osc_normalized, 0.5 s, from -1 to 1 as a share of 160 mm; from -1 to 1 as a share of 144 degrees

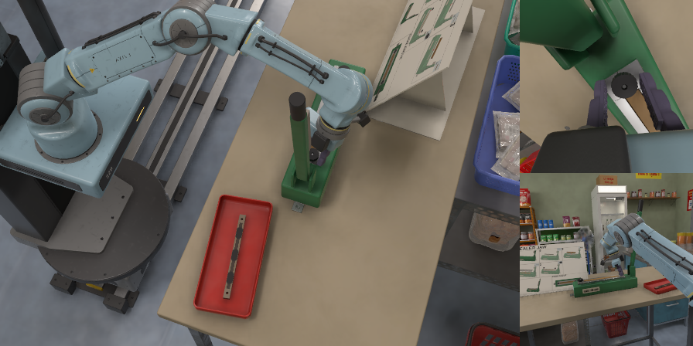R 679 64 90, -13 -31 -94, -92 39 0, 37. Base. Camera 823 -599 1329, -18 42 -89, 94 34 -3

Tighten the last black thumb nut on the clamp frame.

[-0.029, 0.114, 0.001, 0.001, -0.001, 0.417, -0.02, 0.000, 0.000, 0.000]
